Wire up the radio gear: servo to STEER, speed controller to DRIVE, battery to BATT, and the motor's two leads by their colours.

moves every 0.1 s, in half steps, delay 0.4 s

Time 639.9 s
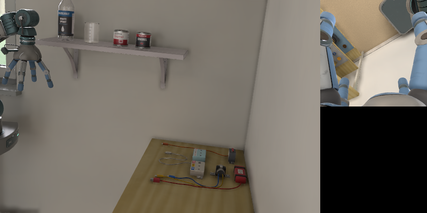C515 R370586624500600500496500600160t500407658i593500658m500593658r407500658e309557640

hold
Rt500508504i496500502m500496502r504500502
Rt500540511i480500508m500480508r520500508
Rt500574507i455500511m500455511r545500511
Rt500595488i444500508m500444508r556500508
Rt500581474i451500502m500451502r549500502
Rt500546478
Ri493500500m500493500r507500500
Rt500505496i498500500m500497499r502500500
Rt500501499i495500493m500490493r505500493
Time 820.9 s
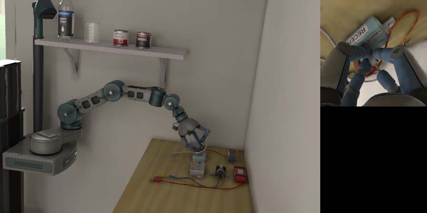C515 R563657665560579486579439495018t500483658i511500658m500521624r483500658e453602691

R500496504
R498490504t500501500
R492484505t500503500
R478480504501500506500t500504499
R456482504504500518500t500501500
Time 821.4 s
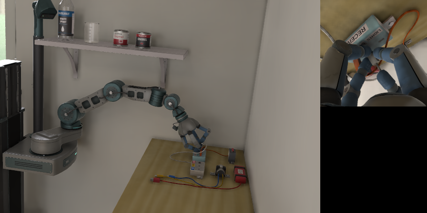C515 R562657665560579486579439495022t500480657i512500659m500521624r484500659e453602691

R442486506507498525500
R436490506507498529500t500499500r514500494
R434496505507500531500
R432504507507500533500
R432506505507500533500
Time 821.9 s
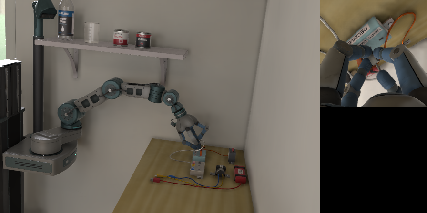C515 R556653666553584487584446494020t500482657i512500659m500521624r484500659e450597691

R434508505507498531500
R436512504507498531500e505500493
R436518504507500531500e506502495
R438524506507500533500e508502495
R440532506507500533500e514506495
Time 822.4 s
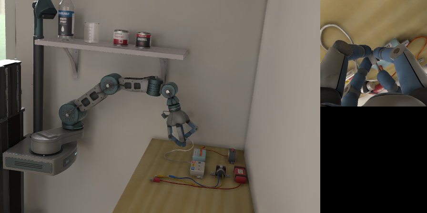C515 R538653668529596493595471492021t500481657i512500659m500521624r484500659e449593690

R452534503507498527500e514514495
R472532503504498516500e508512499
R486524501e502506502
R496512500500500502500
R498504500
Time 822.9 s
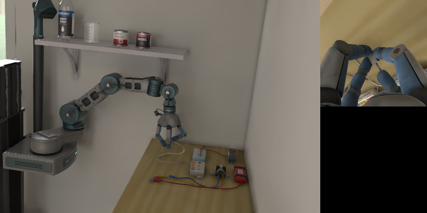C515 R521659670501600499600499492021t500481657i512500659m500521624r484500659e451594689

hold
R500500500
hold
hold
R500500498
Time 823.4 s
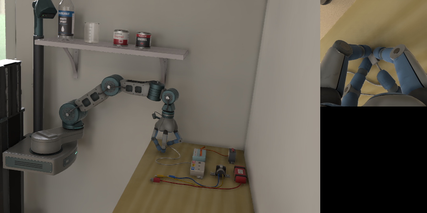C515 R518664670496600500600504493021t500481657i512500659m500521624r484500659e451595689

R502498498
hold
R500500500
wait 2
Re500486496
Re499470490
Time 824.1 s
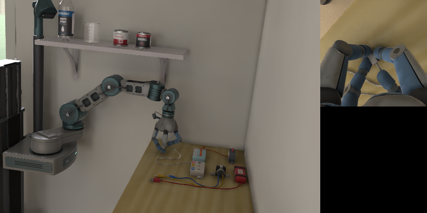C515 R518663670497600500600503493021t500481657i512500659m500521624r484500659e451595689

Re501464486
Re500466484
Re500470482
Re500470478
Re502476478
Re500478476
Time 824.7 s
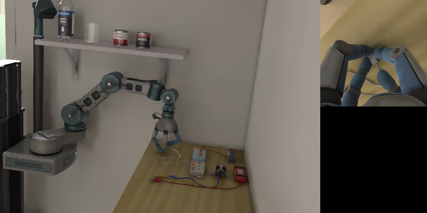C515 R518663670496600500600504493021t500481657i512500659m500521624r484500659e451588687

Re499482472
Re499484470
hold
hold
hold
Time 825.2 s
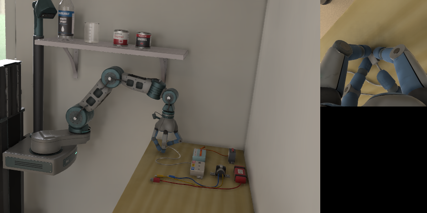C515 R518663670497600500600503493021t500481657i512500659m500521624r484500659e451582681

R500502498
R500504498
hold
hold
hold
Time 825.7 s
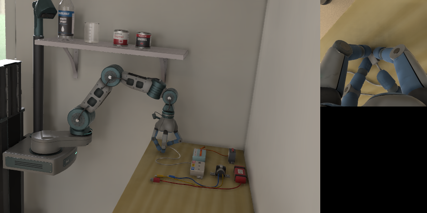C515 R518663670497600500600503493021t500481657i512500659m500521624r484500659e451581679

hold
hold
R500500502
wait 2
R498500500
hold
Ri507500500r497500500
